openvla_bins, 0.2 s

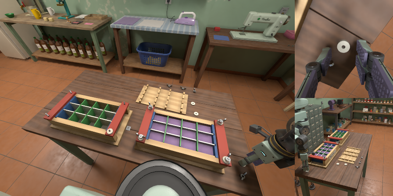R 395 242 452, 0 68 74, 96 -20 18, 39. Base. Camera 547, 0 -68 -74

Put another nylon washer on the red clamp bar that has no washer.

128 137 137 130 129 129 84 128 128 128
